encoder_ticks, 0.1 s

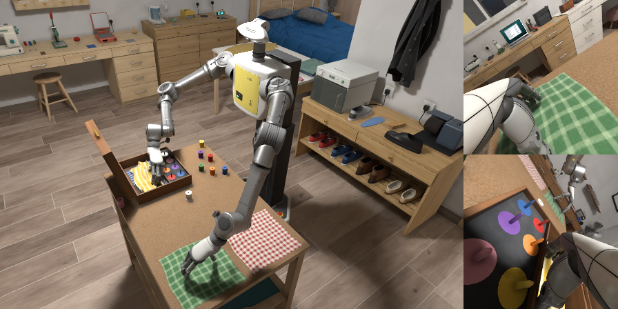R joints 55 36 -71 94 56 -38 -18, 680 -6 25, 35 1 -94, 11 99 5, 102, tips 9 -10 133, 24 103 137, 7 112 135, -12 113 131. L joints 78 60 -145 57 55 21 85, 738 570 29, 1 -10 -99, -100 4 -1, 103, tips 9 8 134, 25 -110 135, 6 -111 135, -11 -111 131. Torso joints 723. Base. Camera 1041 1199 1054, -46 -66 -59, -83 56 2
2674,2455,1238,3120,2679,1619,1844,102,9,-10,133,24,103,137,7,112,135,-12,113,131,2933,2728,393,2699,2669,2291,3011,103,9,8,134,25,-110,135,6,-111,135,-11,-111,131,723,0,0,2048

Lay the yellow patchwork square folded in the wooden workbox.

2675,2454,1237,3119,2680,1619,1843,101,9,-10,133,24,102,137,7,113,135,-11,113,131,2915,2726,415,2682,2642,2290,3028,102,9,8,133,25,-110,135,7,-111,135,-11,-111,131,723,0,0,2048
